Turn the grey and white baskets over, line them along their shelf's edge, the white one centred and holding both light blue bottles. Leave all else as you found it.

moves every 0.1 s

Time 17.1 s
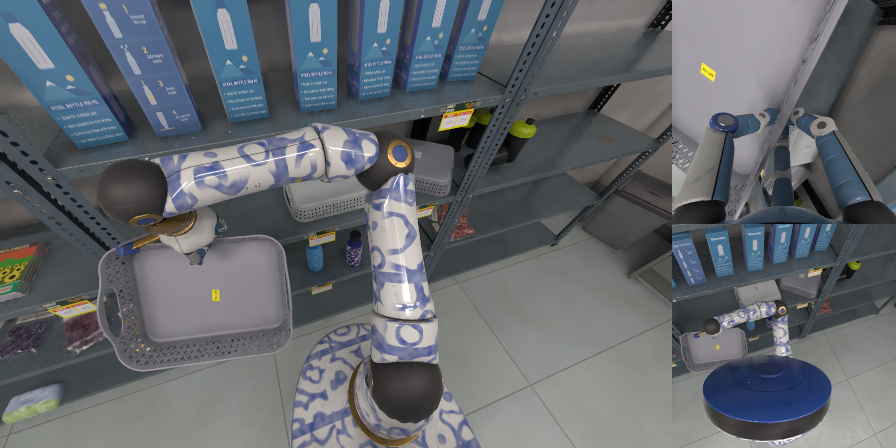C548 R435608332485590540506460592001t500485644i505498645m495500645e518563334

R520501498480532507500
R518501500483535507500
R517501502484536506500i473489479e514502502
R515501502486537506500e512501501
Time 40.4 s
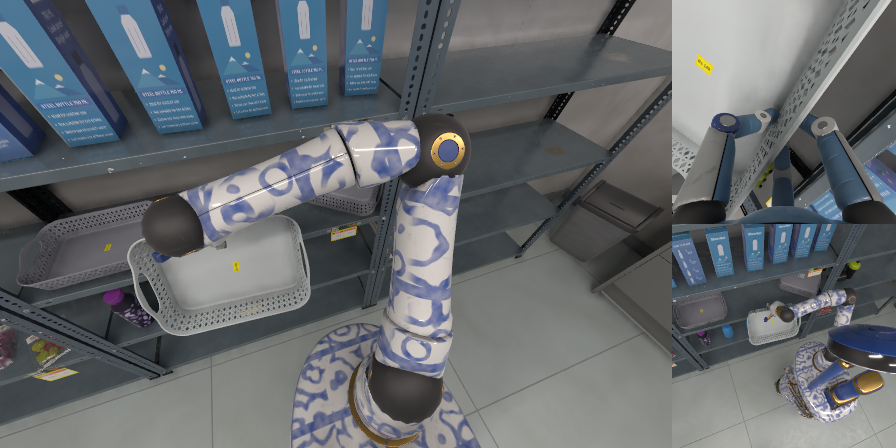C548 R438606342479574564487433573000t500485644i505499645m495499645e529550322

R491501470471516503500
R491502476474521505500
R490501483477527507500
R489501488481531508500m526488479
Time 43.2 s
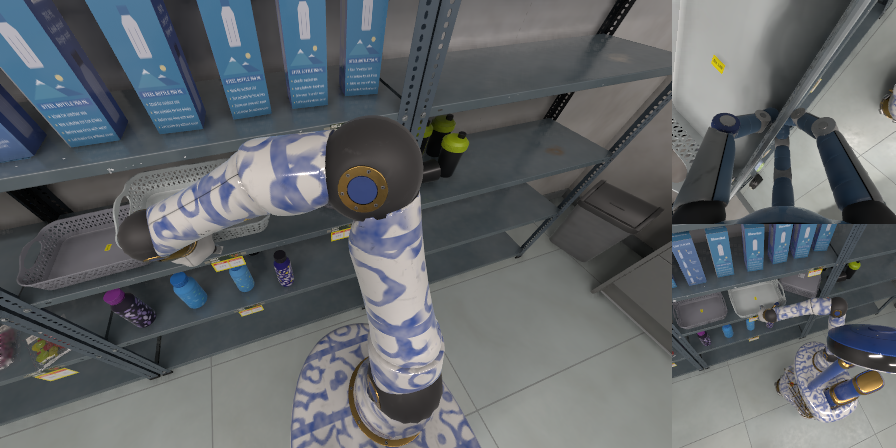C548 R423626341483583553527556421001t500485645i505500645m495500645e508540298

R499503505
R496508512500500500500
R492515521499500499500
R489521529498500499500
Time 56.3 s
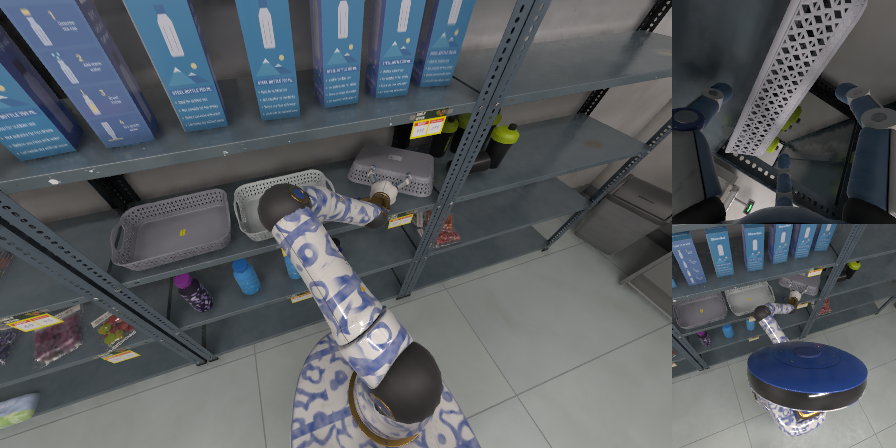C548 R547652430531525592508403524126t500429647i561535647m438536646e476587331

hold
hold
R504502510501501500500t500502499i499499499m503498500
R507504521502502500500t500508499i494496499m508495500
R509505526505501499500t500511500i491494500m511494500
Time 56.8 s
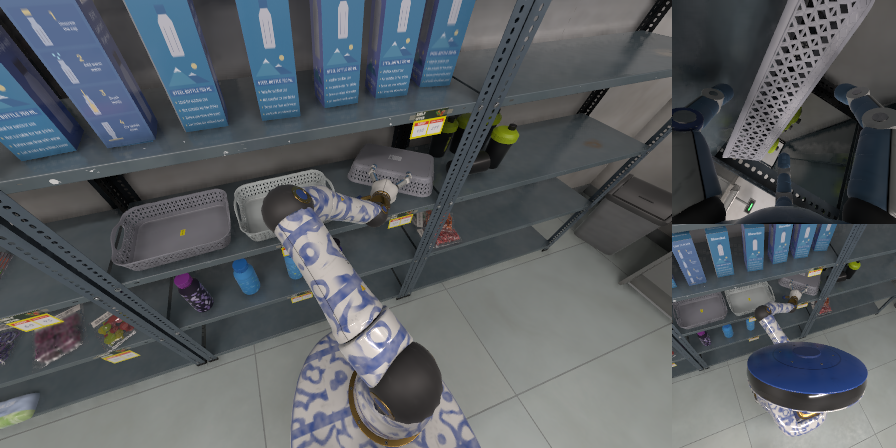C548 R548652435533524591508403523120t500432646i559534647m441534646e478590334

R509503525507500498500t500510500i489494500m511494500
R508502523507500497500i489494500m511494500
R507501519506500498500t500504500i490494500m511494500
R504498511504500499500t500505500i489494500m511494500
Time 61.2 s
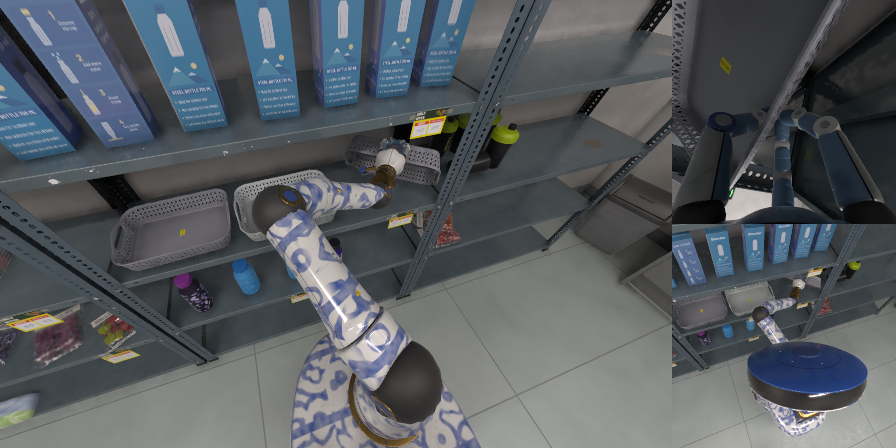C548 R550617438533493594498400493003t500483644i505500644m495500644e474586329

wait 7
R501500500
hold
hold
R500498496499497500500
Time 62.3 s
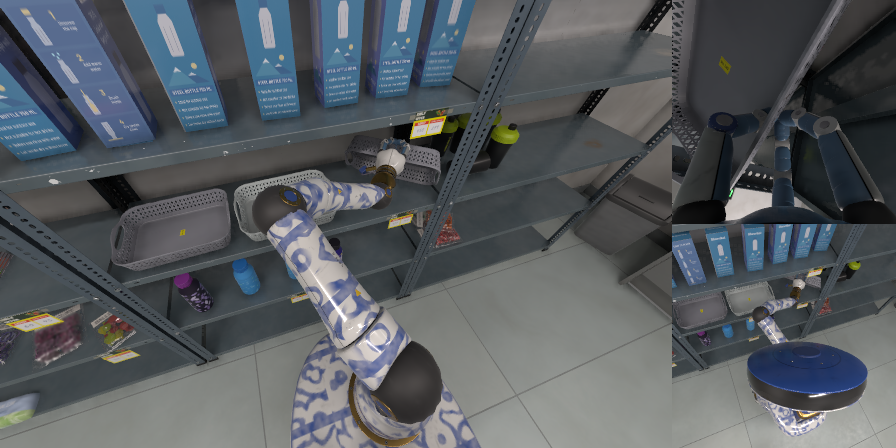C548 R550617438533493594498400493002t500483644i505500644m495500644e474586330

R499496491498494500500
R498492483498490501500
R497489478497485501500
R497487474496482500500
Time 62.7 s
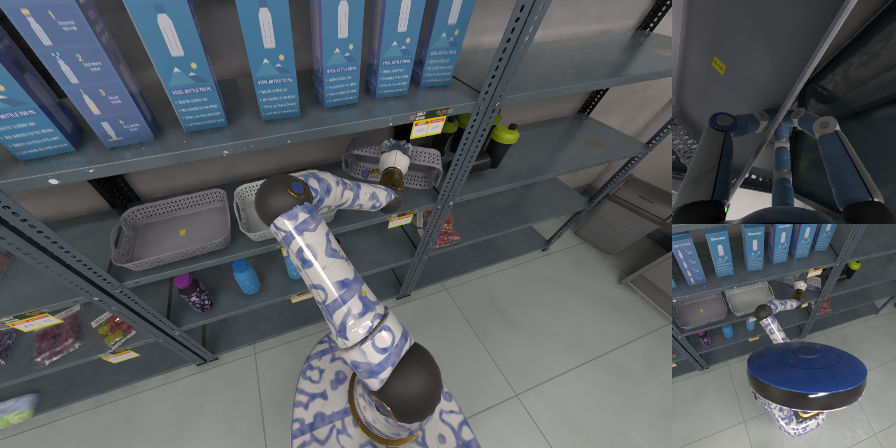C548 R548615432520495598499400495001t500484643i505499644m495500644e479577328

R498487473496481500500
R500488472497480500500e525479501
R505489471498480500500t500513493e528485507
R510490469498481500500e531489510
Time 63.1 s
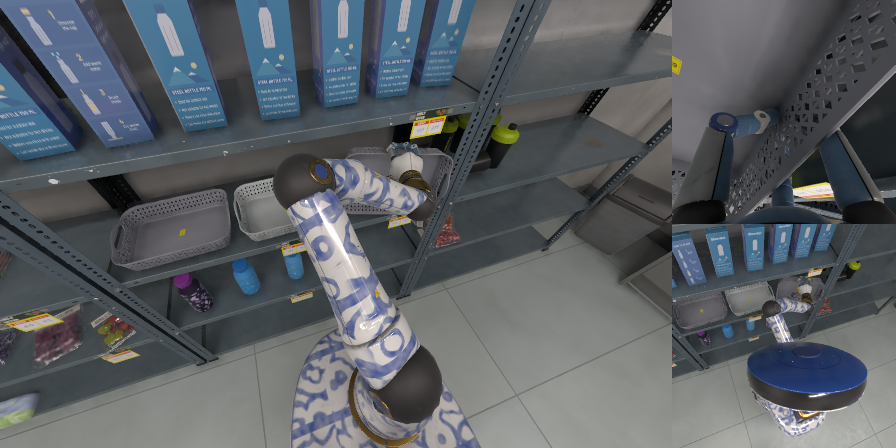C548 R548610420493500600500400500000t500486642i505499644m495499644e489568328

R514490468498482500500e533492511
R514490466494487499500e524490503
R514488464489492497500m524490482e511485492
R512488464483497495500e498483483
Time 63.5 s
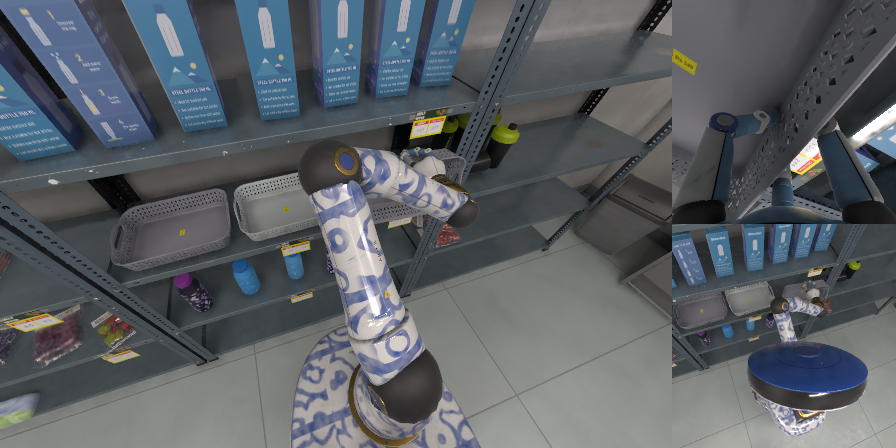C548 R552607405475510596498400510000t500486642i505499644m495499644e498562328

R511489466477501494500e488485478
R510492469474501493500e485491482
R509495472473500492500e488498490
R506498472472498490500e488504496
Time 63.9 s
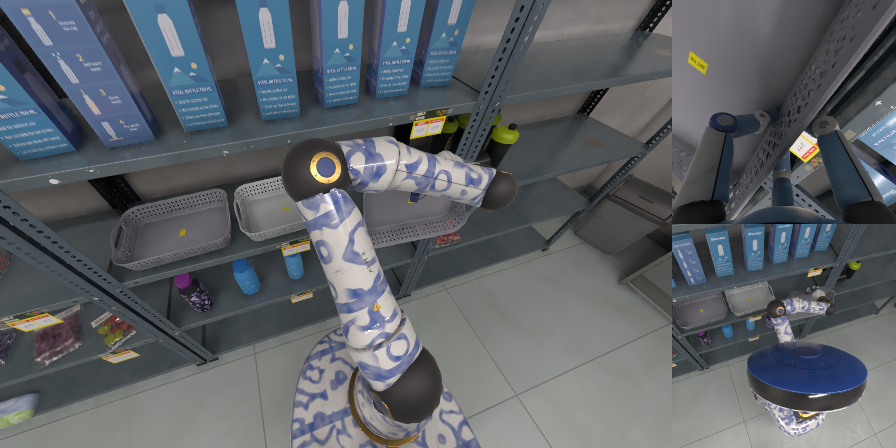C548 R557605391478545586489411544001t500485643i505499644m495499644e492559321

R501499469472495487500e487507499
R496501465473491484500e486510501
R492503463474487482500t500514493
R489503466476483481500
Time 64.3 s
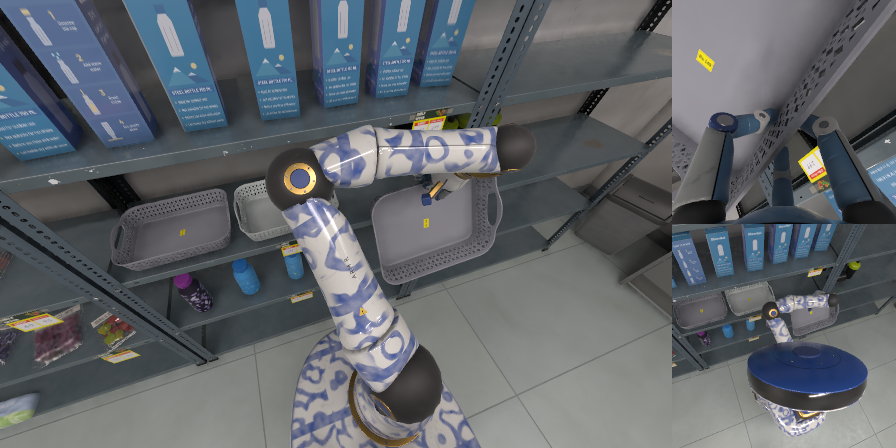C548 R555607375484579560465439571001t500485643i505499644m495499644e486562320

R487503471479479481500
R487503478484473481500i476489481m525490481
R486502483488468482500
R485501487490465484500i476489481
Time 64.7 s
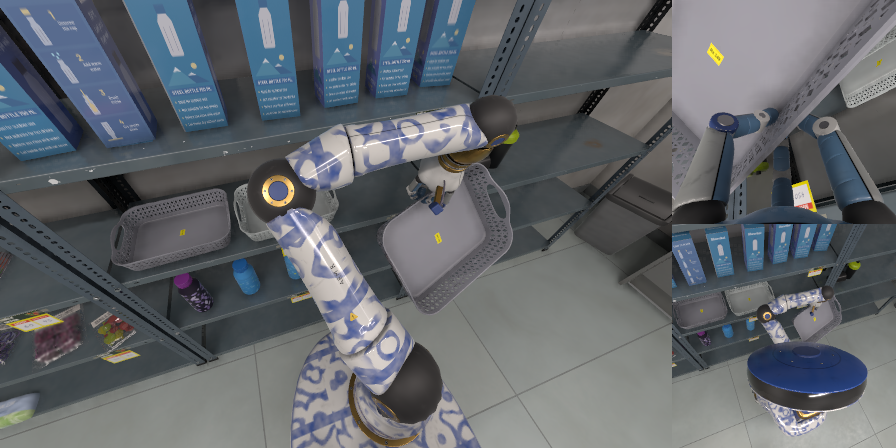C548 R550608364490593534427470561001t500484644i504500644m495499644e480565318

R485501489491464485500t500515492e489501489
R487502491492463487500e491499489
R489502493494462488500e494495487
R493502496497461490500
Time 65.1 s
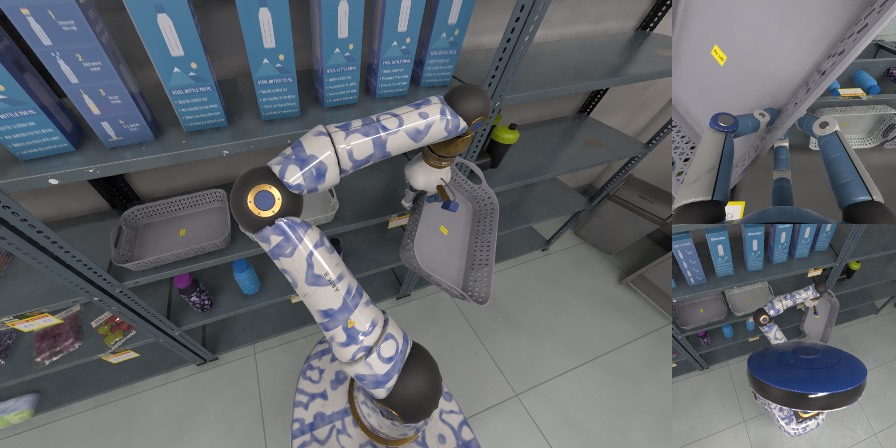C548 R544609360495598520402491516001t500484644i504500644m495499644e476563312

R496502499500461492500
R498503501502461492500
R499503501504461492500
R499503501504461493500
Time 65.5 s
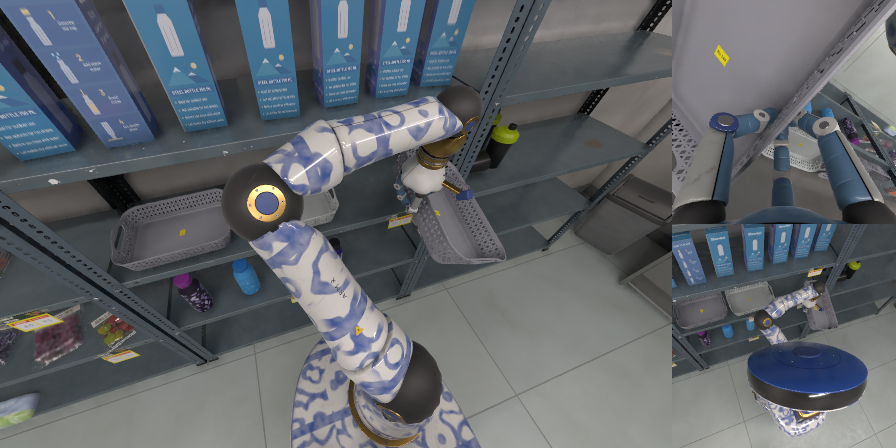C548 R543611360495598518409503459001t500484644i504500644m495499644e478557305

R499503502504462493500
R500505505506463492500
R500507508509463492500
R500511512512464493500
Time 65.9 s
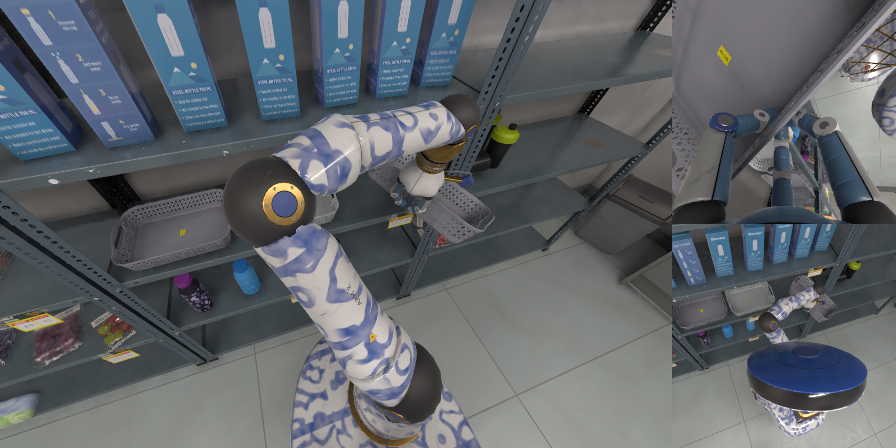C548 R543614362493597523446515417001t500484644i504500644m495499644e483550298

R501514516515466494500
R501515519518468493500e521484486
R501516519519469492500t500516491e525483486
R501516519519471491500i476488481
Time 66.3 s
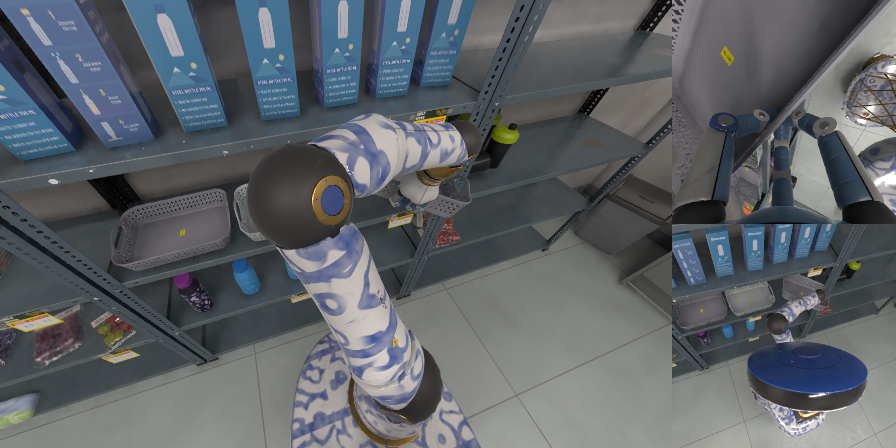C548 R543620370487591539493539408002t500484644i504500644m494499644e493542292

R501514517518474491500
R502510513515481492500
R501507508510488494500
R500503504506495497500
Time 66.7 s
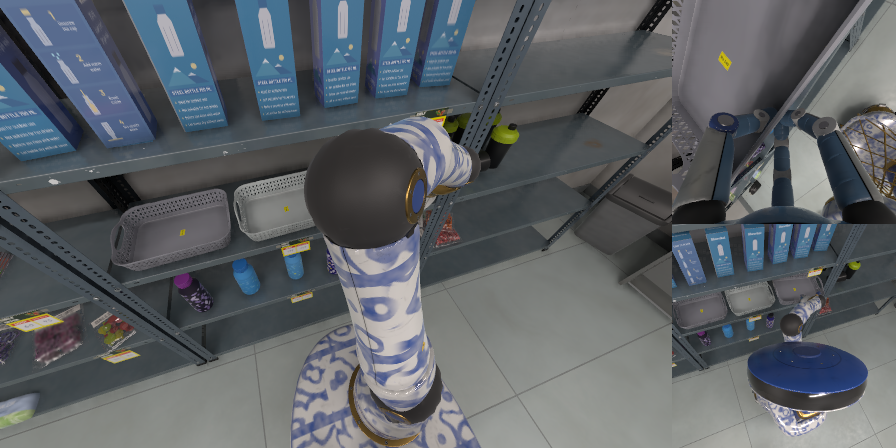C548 R543625377482584552525555420002t500484644i504500644m495499644e506537289

hold
hold
hold
R502503507
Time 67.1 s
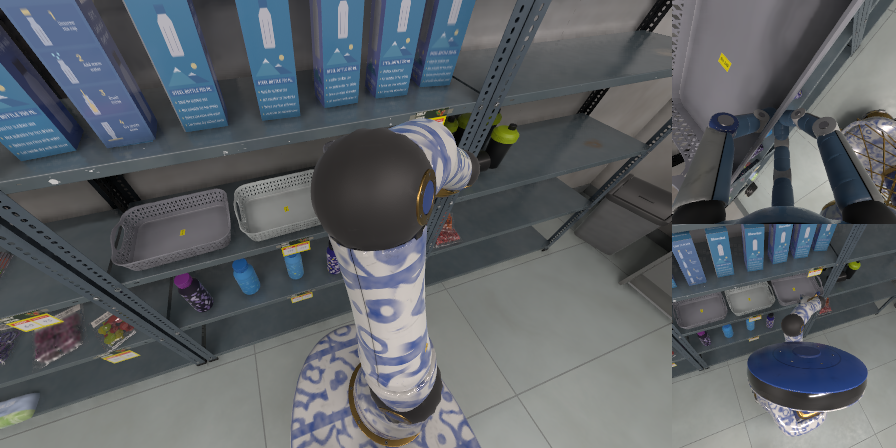C548 R543625377483583553526556421002t500484644i505500644m495499644e507537288

R503508514501499500500
R506515525501499499500
R506521534
R507526541501500498500e489525554
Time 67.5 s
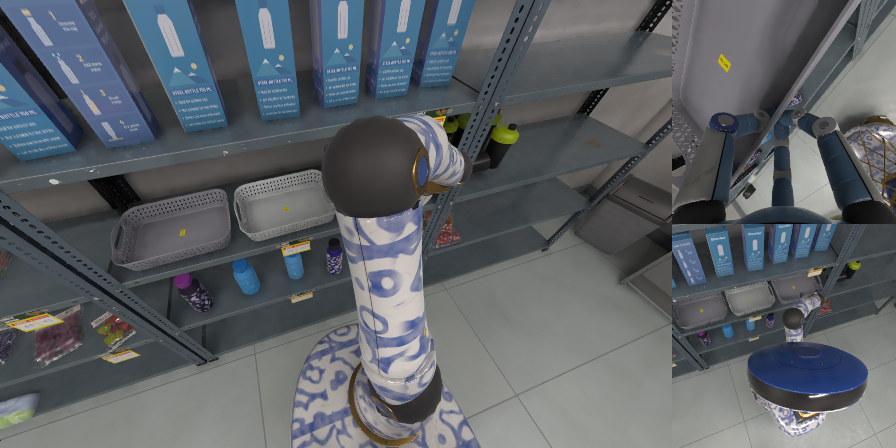C548 R545632387483583553528556422002t500484644i505500644m495499644e508540301

R508528542
R508529542502500498500
R508529540
R507530534502500499500
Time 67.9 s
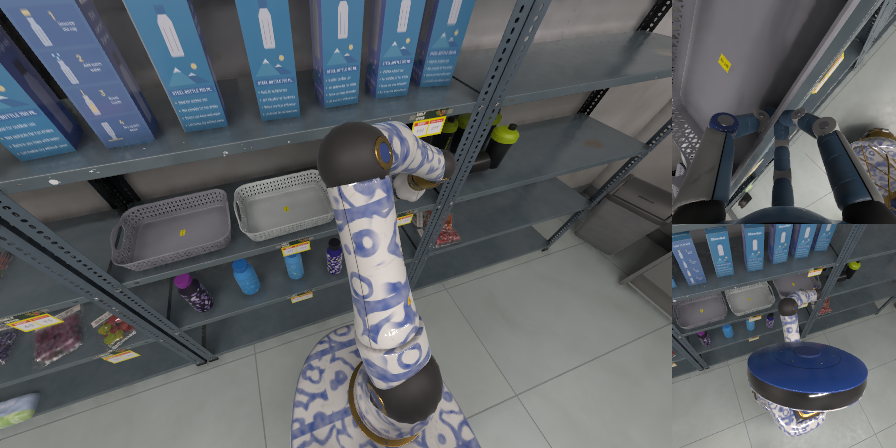C548 R548644404484583553530555422002t500484644i505500644m495499644e506553322

R506533528
R505534521
R505535516
R504532511e502523519
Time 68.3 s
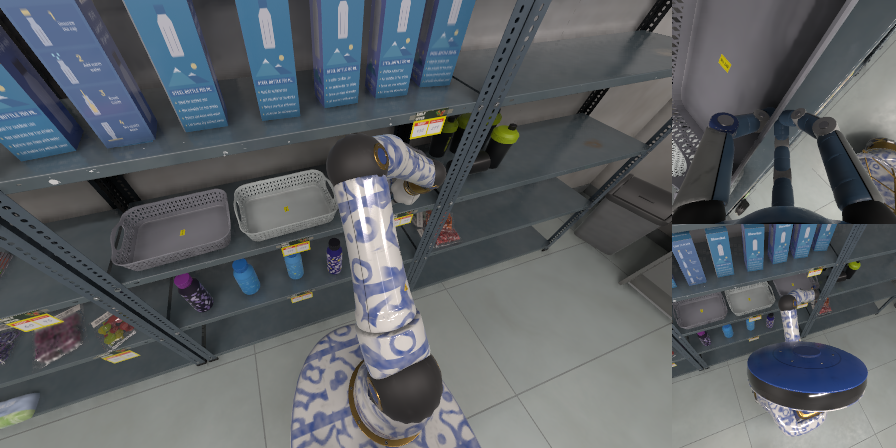C548 R551659414485583553530555422002t500484644i505500644m495499644e508565334

R502527508
R501521504
R501515501
R500509500
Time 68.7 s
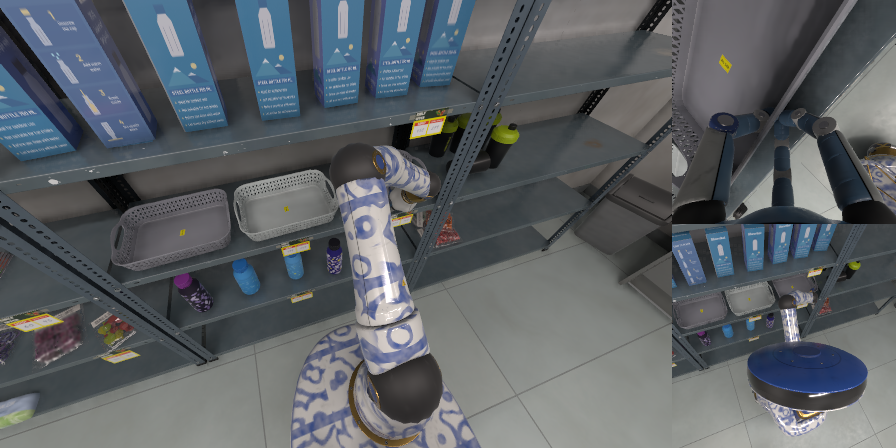C548 R551669417485583554530556422002t500484644i505500644m495500644e509571339

R500506500
hold
hold
hold
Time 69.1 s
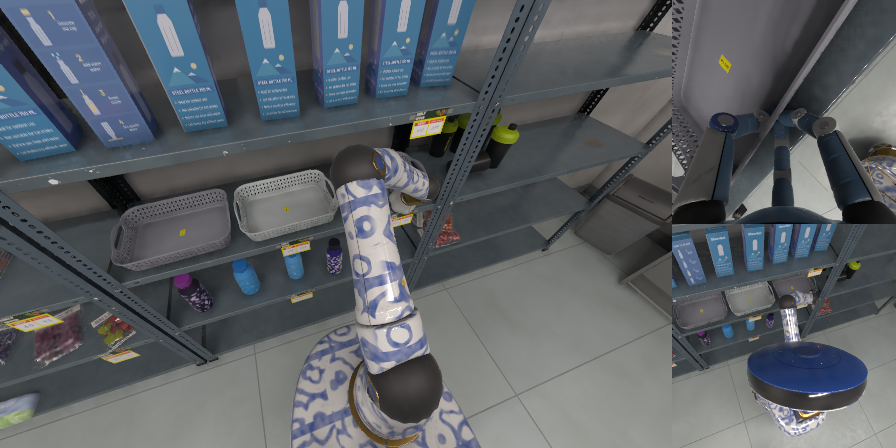C548 R551671417485583554530556422002t500484644i505500644m495500644e509572340

hold
R500498499500501501500i476489481
R501497499500501502500t500508495i487495490m513496490
R501495498500501503500t500491500i510509500m491509500
